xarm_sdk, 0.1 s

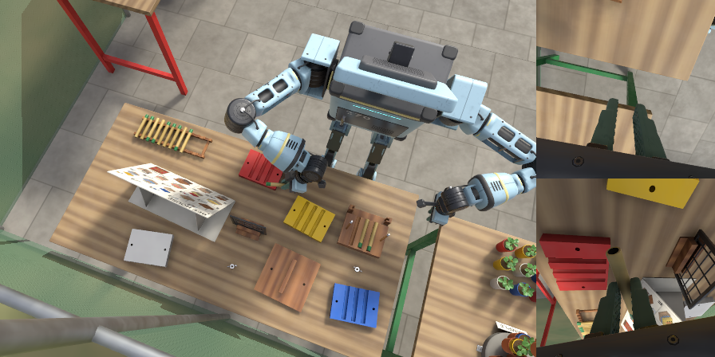R 414 -231 161, 15 -47 -87, 95 30 0, 14. L 331 331 115, 1 0 -100, -100 -1 -1, 20. Base. Camera 856 -89 1540, -30 -14 -94, -34 94 -3
right.set_servo_cartesian([413.5, -230.7, 160.6, 180.0, 29.3, 107.4])
right.set_gripper_position(106)
left.set_servo_cartesian([331.1, 331.2, 115.4, -179.3, -0.1, -89.7])
left.set_gripper_position(152)
base.move(0.0, 0.0, 0.0)

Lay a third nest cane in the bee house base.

right.set_servo_cartesian([421.1, -177.5, 170.8, 180.2, 28.0, 119.7])
right.set_gripper_position(0)
left.set_servo_cartesian([331.0, 331.3, 114.6, -179.4, -0.1, -89.7])
